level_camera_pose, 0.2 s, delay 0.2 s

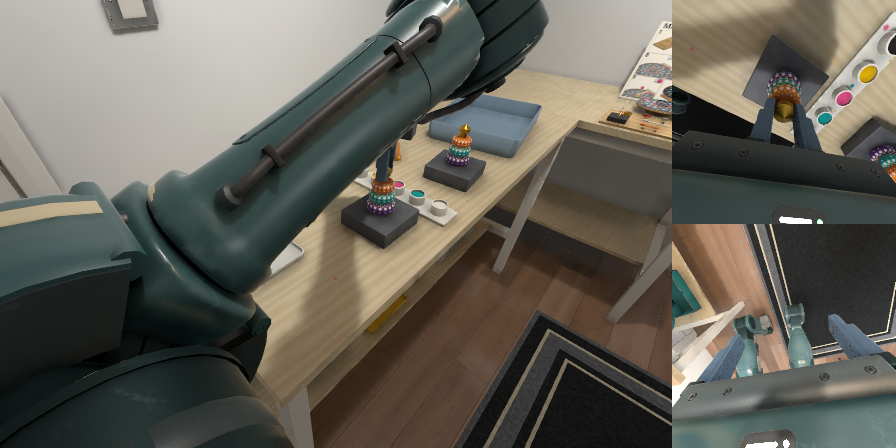R 305 329 26, 0 100 0, 68 0 -73, 110. L 95 316 553, 0 100 0, 43 0 90, 25. Base. Head 47 39. Camera 450, 0 63 78, 100 0 0
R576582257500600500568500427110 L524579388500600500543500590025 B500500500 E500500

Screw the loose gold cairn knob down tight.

L524579388500600500573500568000 E499500
